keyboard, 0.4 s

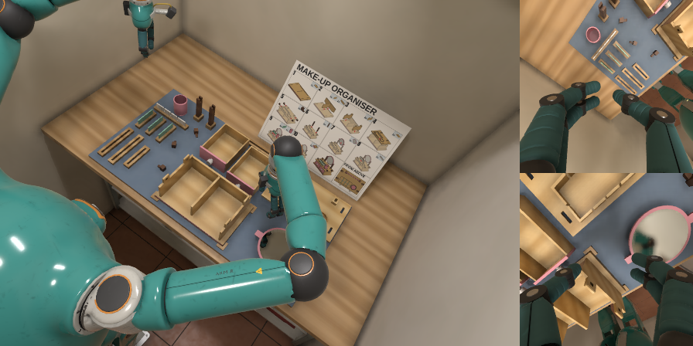R 180 886 470, 1 100 -3, 36 -3 -93, 67, tips 0 -43 146, 12 41 147, -12 41 147. L -195 695 810, -1 100 0, 8 0 -100, 16, tips 0 17 145, 12 -16 146, -12 -16 146. Base. Camera 1020, 15 84 53, 98 -17 0

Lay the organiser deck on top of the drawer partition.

R> d75 f28 w25 i1 e32 j1 z15
